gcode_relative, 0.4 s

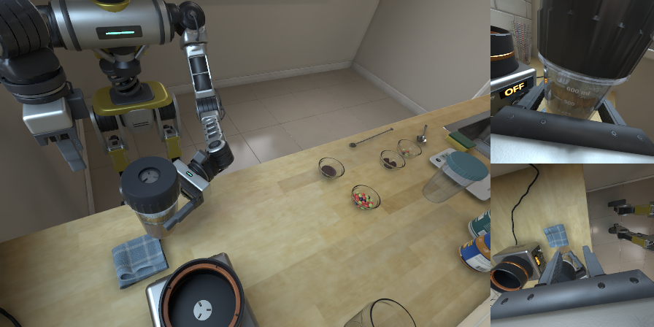R 542 -146 289, 3 0 -100, -100 -3 -3, 40. L 609 -48 141, 41 -90 -14, -91 -41 0, 86. Camera 929 -55 633, -56 38 -74, 45 89 12

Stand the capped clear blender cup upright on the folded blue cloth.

T1 G91 G1 X-9.5 Y-3.2 Z18.0 A0.0 B0.8 C0.0 S40.0
T2 G91 G1 X22.3 Y-42.4 Z-5.1 A0.2 B0.1 C8.9 S76.3
